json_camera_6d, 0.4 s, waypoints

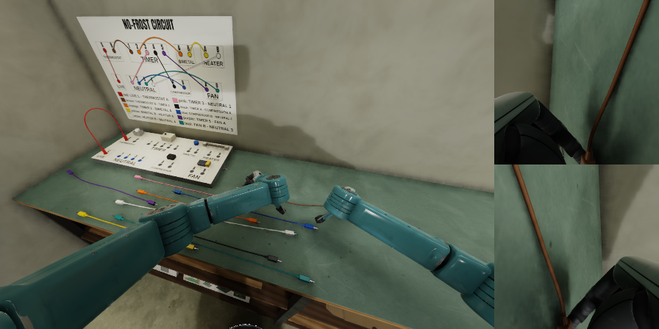R 386 160 584, 67 64 38, 22 -66 72, 0, tips 15 36 124, 16 57 126, 6 44 66. L -12 94 658, -66 44 62, -24 65 -72, 0, tips 15 -37 124, 16 -58 126, 6 -44 66. Base. Camera 525, 0 -75 -66
{"right": {"position": [0.386, 0.160, 0.584], "rotation": [-0.714, 0.397, 0.577, 0.220, -0.656, 0.722], "gripper": 0.000, "thumb": [0.015, 0.036, 0.124], "index": [0.016, 0.057, 0.126], "middle": [0.006, 0.044, 0.066]}, "left": {"position": [-0.012, 0.094, 0.658], "rotation": [0.716, 0.620, 0.321, -0.243, 0.652, -0.718], "gripper": 0.000, "thumb": [0.015, -0.037, 0.124], "index": [0.016, -0.058, 0.126], "middle": [0.006, -0.044, 0.066]}, "base": [0.000, 0.000, 0.000]}

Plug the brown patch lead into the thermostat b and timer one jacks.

{"right": {"position": [0.360, 0.128, 0.549], "rotation": [-0.860, 0.156, 0.486, 0.250, -0.701, 0.668], "gripper": 0.000, "thumb": [0.016, 0.045, 0.122], "index": [0.018, 0.046, 0.123], "middle": [0.006, 0.044, 0.063]}, "left": {"position": [-0.025, 0.061, 0.626], "rotation": [0.877, 0.447, 0.179, -0.223, 0.706, -0.672], "gripper": 0.001, "thumb": [0.017, -0.050, 0.120], "index": [0.019, -0.043, 0.121], "middle": [0.007, -0.045, 0.062]}, "base": [0.000, 0.000, 0.000]}
